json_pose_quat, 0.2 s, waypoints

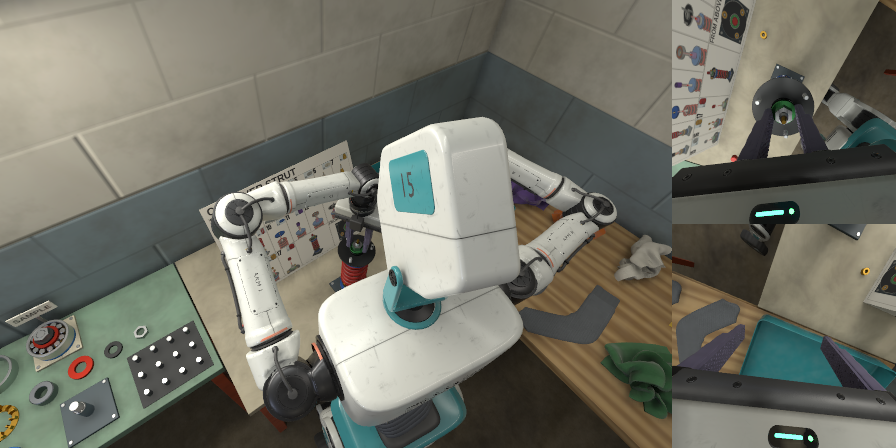R 361 -394 1028, 0 0 -100, 91 42 0, 128. L 362 -63 1040, -1 0 -100, -74 -68 1, 37. Base. Camera -102 238 1856, 54 -27 -80, -42 -91 2
{"right": {"position": [0.361, -0.394, 1.028], "rotation": [0.002, 0.539, 0.842, -0.001], "gripper": 0.128}, "left": {"position": [0.362, -0.063, 1.040], "rotation": [0.002, 0.916, -0.402, -0.002], "gripper": 0.037}, "base": [0.000, 0.000, 0.000]}

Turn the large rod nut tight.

{"right": {"position": [0.361, -0.394, 1.027]}, "left": {"rotation": [0.002, 0.987, -0.160, -0.002]}}
